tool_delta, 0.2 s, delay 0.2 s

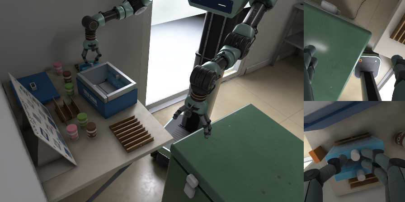R -306 836 1284, -4 100 -7, -92 -6 -38, 24, tips 0 -21 146, 12 20 147, -12 20 147. L 207 720 686, 0 100 0, -81 0 58, 126, tips 0 75 145, 12 -74 147, -12 -74 147. Base. Camera 1806, 4 66 75, 100 -7 0

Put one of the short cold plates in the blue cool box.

R499499513500500500487t500508500i500491500m500494500 L500500500 B500500500
